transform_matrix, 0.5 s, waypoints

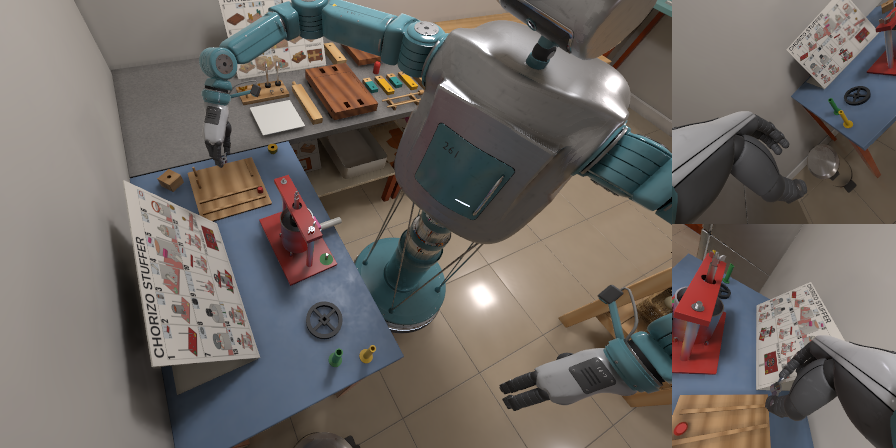R 489 -476 216, 1 -1 -100, 82 57 0, 18, tips 15 24 124, 15 70 125, 7 44 63. L 450 332 301, 0 0 -100, -91 42 0, 52, tips 15 -13 124, 21 -80 125, 4 -80 125. Base. Camera 754 120 840, -45 -33 -83, -70 71 10
right matrix: -0.575 0.818 0.008 0.489 0.818 0.575 -0.006 -0.476 -0.010 0.003 -1.000 0.216; gripper: 0.018; thumb: 0.015 0.024 0.124; index: 0.015 0.070 0.125; middle: 0.007 0.044 0.063
left matrix: -0.418 -0.908 -0.001 0.450 -0.908 0.418 0.001 0.332 0.000 0.001 -1.000 0.301; gripper: 0.052; thumb: 0.015 -0.013 0.124; index: 0.021 -0.080 0.125; middle: 0.004 -0.080 0.125
base: 0.000 0.000 0.000

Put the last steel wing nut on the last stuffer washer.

right matrix: -0.919 0.394 0.001 0.460 0.394 0.919 0.000 -0.418 -0.001 0.001 -1.000 0.231; gripper: 0.003; thumb: 0.016 0.040 0.120; index: 0.017 0.054 0.121; middle: 0.007 0.045 0.062
left matrix: -0.418 -0.908 -0.001 0.449 -0.908 0.418 0.001 0.332 -0.001 0.001 -1.000 0.301; gripper: 0.053; index: 0.021 -0.081 0.125; middle: 0.004 -0.081 0.125
